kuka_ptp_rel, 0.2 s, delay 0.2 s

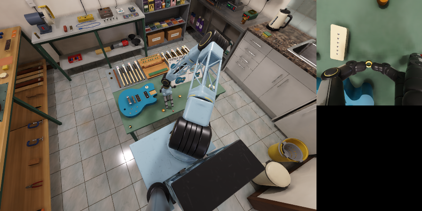R joints 50 77 32 103 -84 32 -129, 585 -233 25, -3 1 -100, -99 17 3, 11, tips 0 -19 158, 30 115 165, 0 15 160, -30 116 164. Torso joints 824. Camera -2 171 1118, 43 -23 -87, -48 -88 0

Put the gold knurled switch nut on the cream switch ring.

PTP_REL {A1 -2.77, A2 -0.52, A3 2.15, A4 -3.21, A5 5.90, A6 2.48, A7 6.71}
GRIP(9.6)
